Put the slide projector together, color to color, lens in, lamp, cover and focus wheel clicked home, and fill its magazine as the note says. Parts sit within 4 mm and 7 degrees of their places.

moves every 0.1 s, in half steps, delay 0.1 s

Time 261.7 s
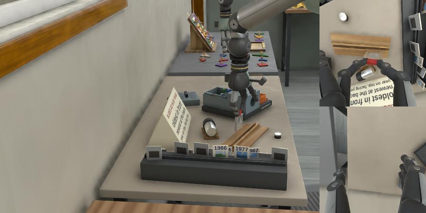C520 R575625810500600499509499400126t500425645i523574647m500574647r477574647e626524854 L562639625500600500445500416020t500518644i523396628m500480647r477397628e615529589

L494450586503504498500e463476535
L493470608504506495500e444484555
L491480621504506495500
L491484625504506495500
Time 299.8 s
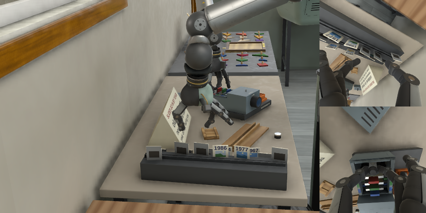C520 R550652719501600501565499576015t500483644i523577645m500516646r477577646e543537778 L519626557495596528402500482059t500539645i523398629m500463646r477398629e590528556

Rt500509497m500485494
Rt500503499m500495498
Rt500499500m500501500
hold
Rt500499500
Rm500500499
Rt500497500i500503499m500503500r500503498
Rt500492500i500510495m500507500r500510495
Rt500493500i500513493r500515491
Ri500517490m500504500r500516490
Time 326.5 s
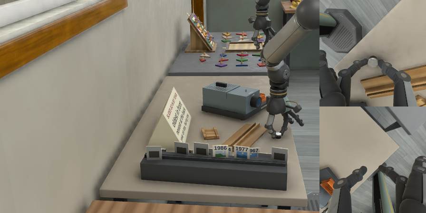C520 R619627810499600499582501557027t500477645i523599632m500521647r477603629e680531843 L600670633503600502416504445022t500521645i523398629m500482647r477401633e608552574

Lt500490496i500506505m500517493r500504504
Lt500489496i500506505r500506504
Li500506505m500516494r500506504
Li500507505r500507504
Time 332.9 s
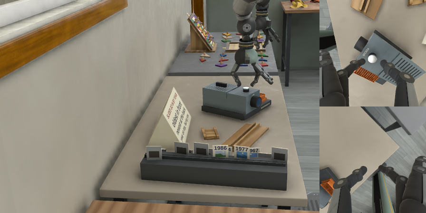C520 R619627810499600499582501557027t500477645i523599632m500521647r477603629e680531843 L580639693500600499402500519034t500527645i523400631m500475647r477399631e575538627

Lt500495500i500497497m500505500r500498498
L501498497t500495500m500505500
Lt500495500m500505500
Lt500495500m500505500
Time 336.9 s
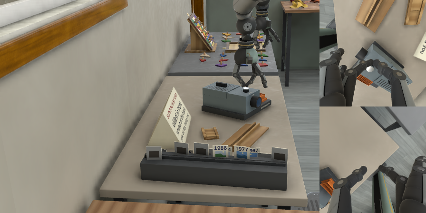C520 R619627810499600499582501557027t500477645i523599632m500521647r477603629e680531843 L577635678501600500400501505000t500510644i523423645m500495646r477423645e578535611

L477504375501464497500i500493496r500492496e557490394
L478502372501464497500i500495497r500495497
L478500377502462499500
L477502375502462499500i500498499r500499499
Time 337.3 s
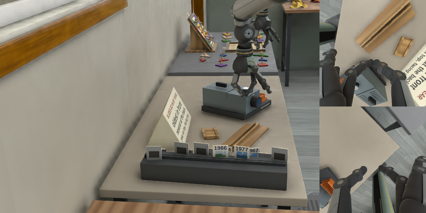C520 R619627810499600499582501557027t500477645i523599632m500521647r477603629e680531843 L572636651503600502403503478000t500510644i523412640m500495646r477411639e591534587

L477504375501462497500
L477504375499462498500
L478502377499462498500r500499500
L478502377501462497500e553494463
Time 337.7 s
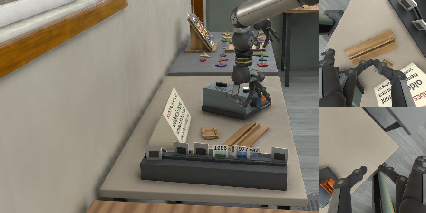C520 R619626810499600499582501557027t500477645i523599632m500521647r477603629e680531843 L567637624503600504413505450000t500510644i523410639m500495646r477410639e607534571

L477502375501464497500e544494472
L477502375499462498500e532498479
L478502377499464498500e523498487
L477502379502464499500r500500499
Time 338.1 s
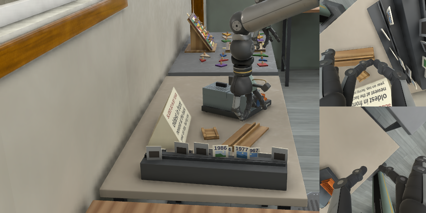C520 R619627810499600499582501557027t500477645i523599632m500521647r477603629e680531843 L562638597504600506432507427000t500510644i523410639m500495646r477409638e618533564

L477502379502464499500
L480504389499468498500
L484504408499474498500r500499500
L489504437500482500500
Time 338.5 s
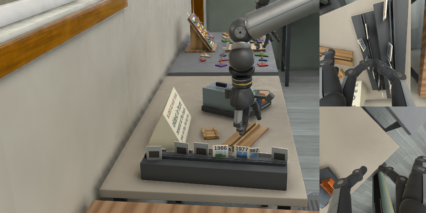C520 R619626810499600499582501557027t500477645i523599632m500521647r477603629e680531843 L556639571504600509453510412000t500510644i523410639m500495646r477410638e619534563

L496504465498490501500
L500502484
hold
hold
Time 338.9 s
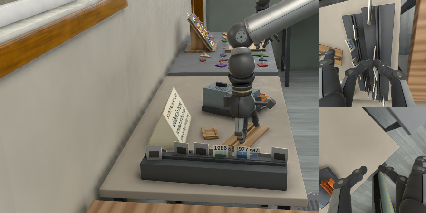C520 R619627810499600499582501557027t500477645i523599632m500521647r477603629e680531843 L554640561503600509462510408000t500510644i523410639m500495646r477409638e618535564

hold
hold
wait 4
Lt500508501i500490492m500493500r500492493
Li500489492r500491493
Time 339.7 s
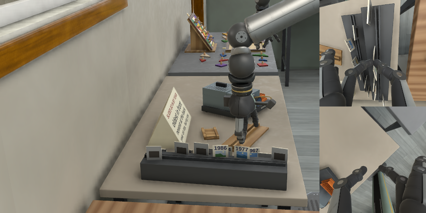C520 R619627810499600499582501557027t500477645i523599632m500521647r477603629e680531843 L554640561503600509462509408000t500510644i523409638m500495646r477409638e618535564

L501498502t500506501i500489491m500493501r500490492
Lm500495500r500493494
Li500497497m500497500
Li500496496
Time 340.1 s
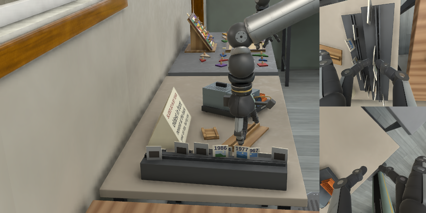C520 R619627810499600499582501557027t500477645i523599632m500521647r477603629e680531843 L554640561503600509462509408011t500517645i523400631m500488646r477398629e617535564

Lt500499500i500496496
Li500496496
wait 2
L503504501i500497497
L503514501i500497497
L501526502
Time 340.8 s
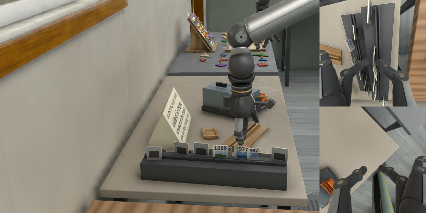C520 R619627810499600499582501557027t500477645i523599632m500521647r477603629e680531843 L554641561503600509462509408012t500516645i523398630m500487646r477397628e617535564

L501530502t500501500
L501524502
L503512501
L503504501
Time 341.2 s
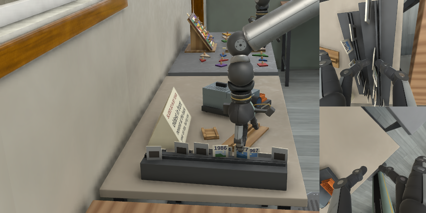C520 R619627810500600499582501557027t500477645i523599632m500521647r477603629e680531843 L554647561503600509462509408012t500516645i523398630m500487646r477397628e615537565

hold
hold
hold
Lt500493500m500509497
hold
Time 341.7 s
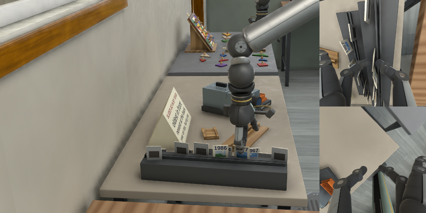C520 R619627810499600499582501557027t500477645i523599632m500521647r477603629e680531843 L554647561503600509462509408013t500517645i523398630m500487646r477397628e615538565

Lm500509497
Lm500508496
Lt500496500m500508496
Lt500494499
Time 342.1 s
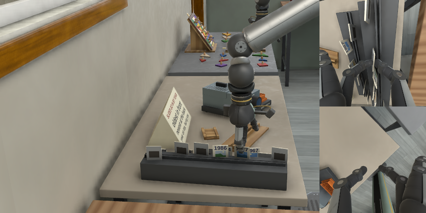C520 R619627810499600499582501557027t500477645i523599632m500521647r477603629e680531843 L554647561503600509462509408000t500512645i523398630m500494644r477397628e615538565

Lt500492498
Lt500491497
Lt500491496
Lt500491494
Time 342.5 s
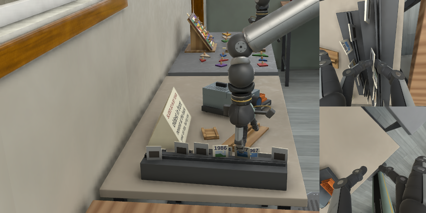C520 R619627810499600499582501557027t500477645i523599632m500521647r477603629e680531843 L554647561503600509462509408000t500510646i523398630m500494644r477397628e615538565

hold
hold
L503492501
L503486501
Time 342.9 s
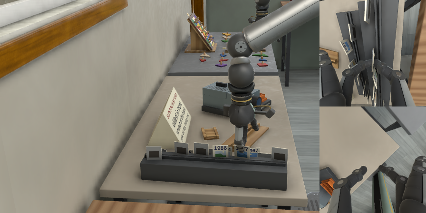C520 R619627810499600499582501557027t500477645i523599632m500521647r477603629e680531843 L554647561503600509462509408000t500509644i523398630m500493644r477397628e615538565

L502474508
L505464518500496500500
L508458534501492497500
L512458553501488497500
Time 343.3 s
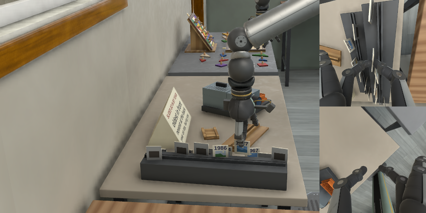C520 R619627810500600499582501557027t500477645i523599632m500521647r477603629e680531843 L555642563503600509463509408000t500508643i523398630m500492644r477397628e617536564

L516462576501484497500
L520468595501480497500
L524476611501478497500e499490498
L526486619500476496500e488492507
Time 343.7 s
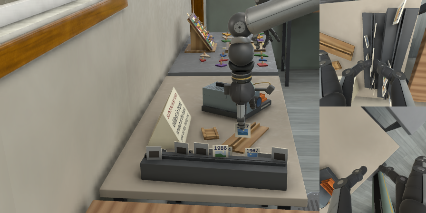C520 R619627810499600499582501557027t500477645i523599632m500521647r477603629e680531843 L558634579504599509474510404000t500508643i523398629m500492644r477397628e621534562

L525490624501474495500e476496514
L525490624501472495500
L527488623502472496500
L527490623502472496500
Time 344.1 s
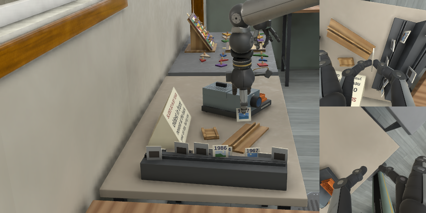C520 R619627810499600499582501557027t500477645i523599632m500521647r477603629e680531843 L563632606506599510493510401000t500508643i523398629m500492644r477397628e617533564

L527490623501472495500
L527490623501470495500e441500543
L527490623502470496500e440500548
L525488624502472496500e436504557
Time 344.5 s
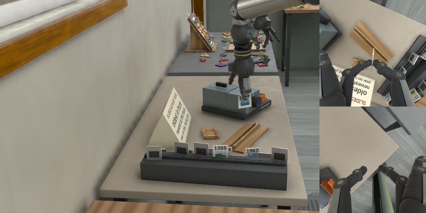C520 R619627810499600499582501557027t500477645i523599632m500521647r477603629e680531843 L569630633507599511515510402000t500508643i523398629m500492644r477397628e606533571

L527490623502472496500e435506564
L528490622501472495500
L528490622501472495500
L524490622501470497500
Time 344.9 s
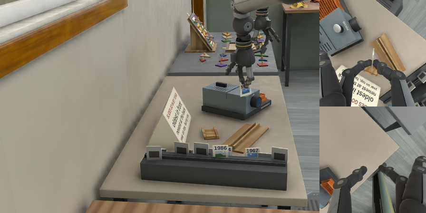C520 R619627810500600499582501557027t500477645i523599632m500521647r477603629e680531843 L574628660507599513536509407000t500508643i523397629m500492644r477397628e592535585

L525490624501470497500
L527488623502472496500e449504605
L526488619502474496500e459504606
L526490619502474496500e465488612
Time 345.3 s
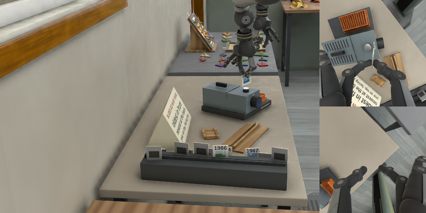C520 R619627810500600499582501557027t500477645i523599632m500521647r477603629e680531843 L579626687507599514555508417000t500508643i523397629m500492644r477397628e580537607

L526500614502474496500e473490614
L521510601501476497500e484506601
L517528582501482497500
L514546561502486499500
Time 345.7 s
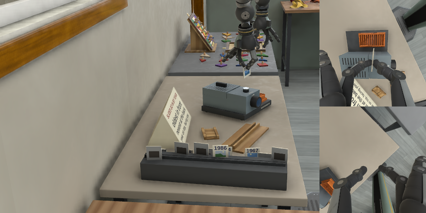C520 R619627810499600499582501557027t500477645i523599632m500521647r477603629e680531843 L584626713506599515570507429000t500508643i523397629m500492644r477397628e574536631

L511556540503490501500
L506560519e508552523
L504556507502498499500
L503546501
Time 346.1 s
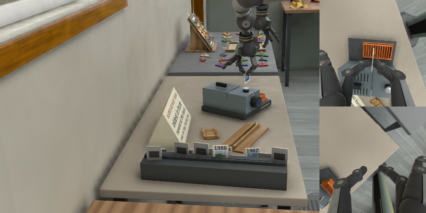C520 R619627810499600499582501557027t500477645i523599632m500521647r477603629e680531843 L586638723506599516575506434000t500508643i523397629m500492644r477397628e575546642

L502528499
L501512497
L502504496
hold
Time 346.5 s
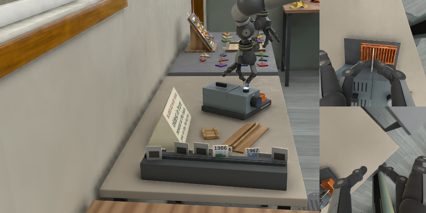C520 R619627810499600499582501557027t500477645i523599632m500521647r477603629e680531843 L586645723506598517576506435000t500508643i523397629m500492644r477397628e576551642

hold
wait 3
L500498496
hold
hold
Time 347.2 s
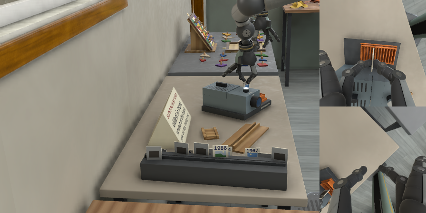C520 R619627810499600499582501557027t500477645i523599632m500521647r477603629e680531843 L586645723506598517576506435000t500508643i523397629m500492644r477397628e576551642

hold
L503500498
L503504498501500502500
L502508496
L502508496
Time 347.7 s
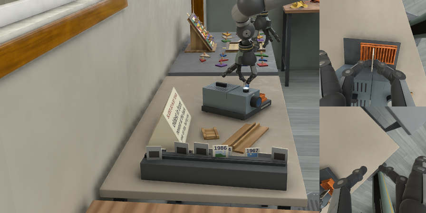C520 R619627810499600499582501557027t500477645i523599632m500521647r477603629e680531843 L586646723506598517576507435000t500508643i523397629m500492644r477397628e576551642

L501508497
L501508497
L500508496
L503506498496500505500
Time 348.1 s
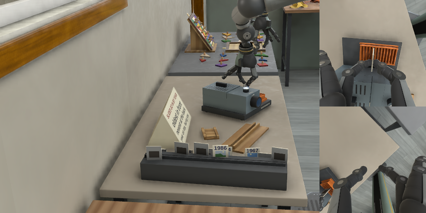C520 R619627810499600499582501557027t500477645i523599632m500521647r477603629e680531843 L586648723505598517576507435000t500508643i523397629m500492644r477397628e576553642

L505506501492500509500
L506508506490502510500
L506510503489500509500
L505508501492500507500
